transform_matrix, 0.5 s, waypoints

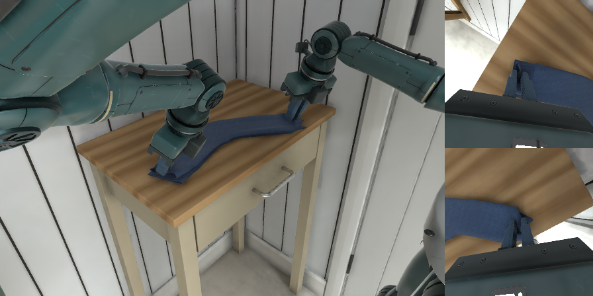R 432 -213 825, 38 -5 -92, -26 -97 -5, 11. L 473 135 826, 46 12 -88, 38 -92 7, 10. Base. Camera 8 390 1192, 64 -55 -54, -67 -74 -3
right matrix: 0.889 -0.257 0.378 0.432 -0.257 -0.965 -0.050 -0.213 0.378 -0.053 -0.924 0.825; gripper: 0.011
left matrix: 0.802 0.376 0.463 0.473 0.363 -0.924 0.122 0.135 0.474 0.071 -0.878 0.826; gripper: 0.010
base: 0.000 0.000 0.000

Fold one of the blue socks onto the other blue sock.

right matrix: 0.885 -0.264 0.384 0.425 -0.263 -0.963 -0.055 -0.228 0.385 -0.052 -0.922 0.828; gripper: 0.027
left matrix: 0.803 0.370 0.467 0.466 0.358 -0.926 0.117 0.151 0.476 0.073 -0.877 0.829; gripper: 0.028
